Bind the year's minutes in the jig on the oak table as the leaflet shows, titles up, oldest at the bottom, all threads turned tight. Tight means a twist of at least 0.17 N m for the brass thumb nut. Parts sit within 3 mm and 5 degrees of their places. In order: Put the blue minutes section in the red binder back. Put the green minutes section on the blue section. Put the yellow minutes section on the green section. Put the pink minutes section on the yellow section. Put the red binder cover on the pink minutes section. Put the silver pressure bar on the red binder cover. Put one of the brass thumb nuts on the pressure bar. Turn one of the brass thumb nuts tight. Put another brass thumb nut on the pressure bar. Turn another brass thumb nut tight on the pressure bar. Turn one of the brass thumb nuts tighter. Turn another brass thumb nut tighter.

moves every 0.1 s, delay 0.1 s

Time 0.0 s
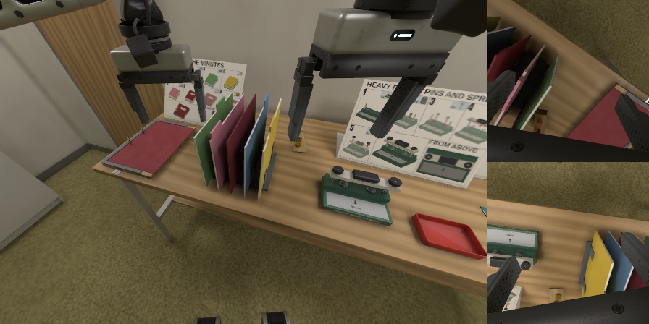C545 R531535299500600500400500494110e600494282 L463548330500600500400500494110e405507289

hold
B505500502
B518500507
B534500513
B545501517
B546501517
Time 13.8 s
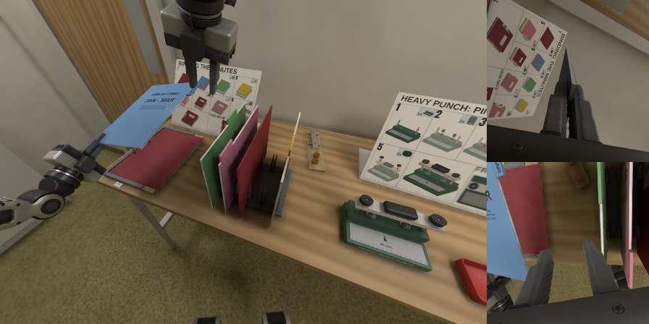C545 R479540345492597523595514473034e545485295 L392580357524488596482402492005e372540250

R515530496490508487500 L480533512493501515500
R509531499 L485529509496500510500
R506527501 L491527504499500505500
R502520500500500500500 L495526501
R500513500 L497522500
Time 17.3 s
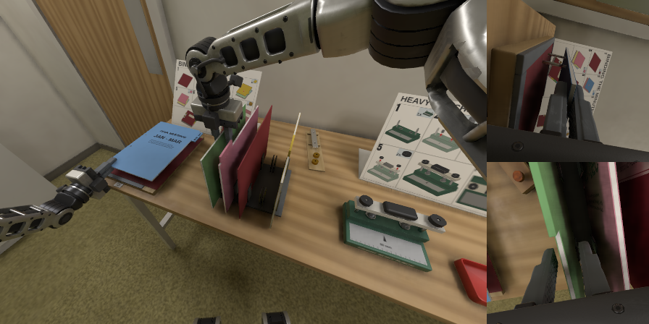C545 R485576347505599514594500466010e541501303 L384607361526500597500400500005e381552262

hold
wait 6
R501499500
hold
hold
R500499499
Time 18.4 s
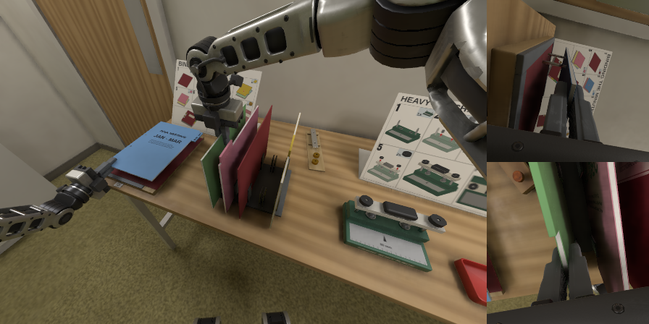C545 R485576347505599513594500466005e541501303 L384607361526500597500400500005e381552262

R500497499 L500500500
R500486500 L501504500500500499500
R500474500 L501509501498500500500
R500466499e500483491 L500512500497500501500
R500462498501500500500 L499512498497500500510
R498461495 L500511497496500500503
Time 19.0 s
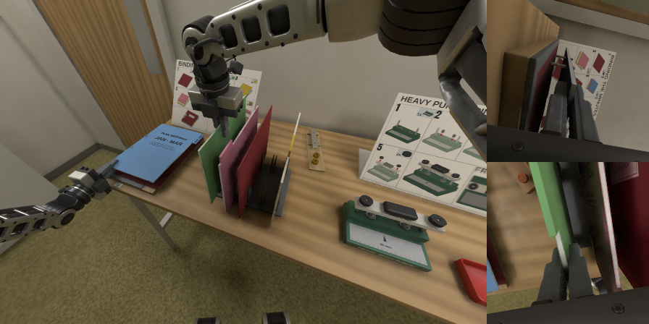C545 R485565347505599513594500466005e541494300 L384610362526501597501400501006e382555263

R496460491 L500504498
R494455484 L499499500499500500507
R491449477 L499497499
R490446474 L497498493
R490446473 L495500488
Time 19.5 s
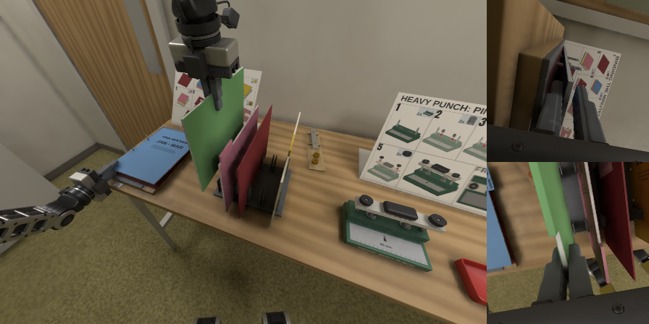C545 R482541338505599514594500466005e541483292 L384611360526504596501400504013e381553262

R490445473 L493500483
R489447474 L493500480501500501500
R487455481503498503500 L492498477501500500500
R484465492506495507500 L494491475503501498506e491490485
R482482509511491513500 L503475475507503493500e490485484
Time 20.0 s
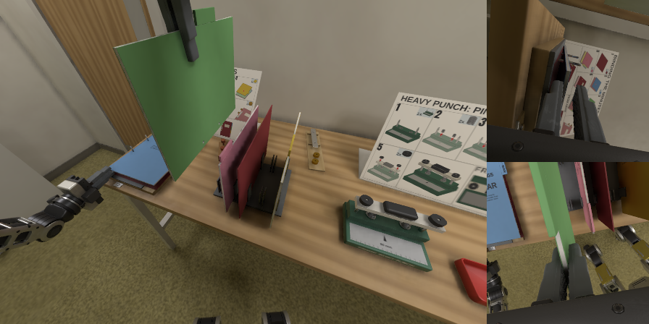C545 R476514326502599516595504468005e537475283 L380611350526503597501400503013e377550255

R479497523516488518500 L511459475512505489511e489485480
R477505529518486520500 L515448473515507486500
R476507529518486521500 L517443470517508485508
R474510528517485521500 L522442471519508484500
R473511528517485521500 L528445474520509482500
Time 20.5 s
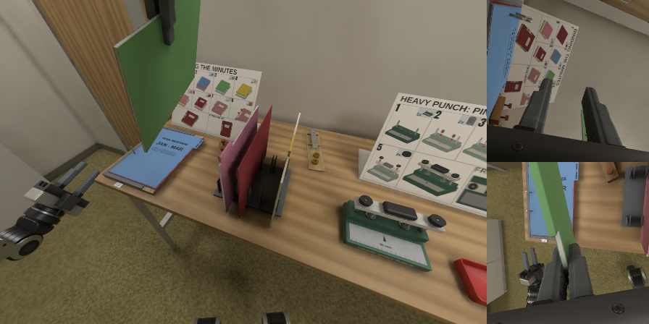C545 R464514338464584540591541497005e551477288 L387587336533474591478405480033e371542242

R475511525516486519500 L539454482517511479500
R477509520514488517500e510516513 L548465491514513478500
R483507514511490513500e505513510 L548477499511512481500e507511523
R488505510508493509500 L540486503508510485500
R493504507505496506500 L529491503506507489500
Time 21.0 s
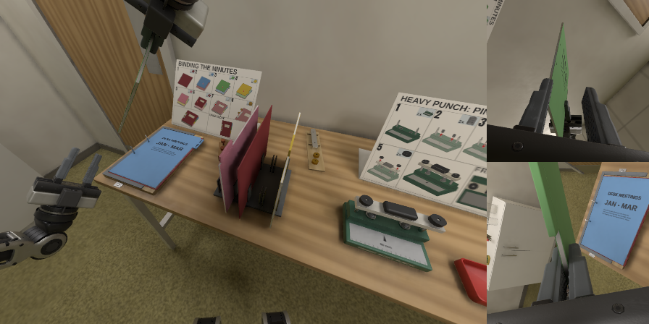C545 R452519349433558546573562528005e555485295 L408567330533440573441426466033e373545248

R495502504504497504500 L520495502504505493500
R497501502 L513497501503503496500
L509498501501502497500
R500499500500500501500
hold
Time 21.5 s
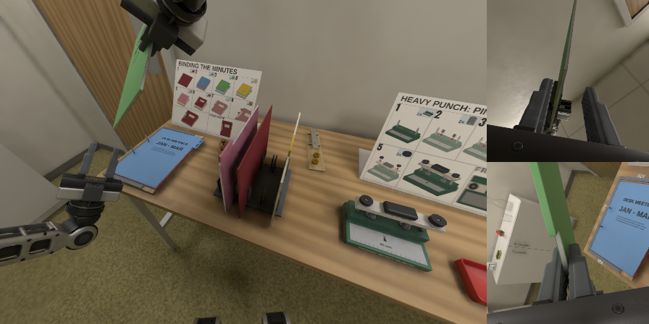C545 R450520351429553545569564533005e555486296 L417565331530433568431435467033e375548252

hold
R500500500501500501500
hold
R500499500
hold
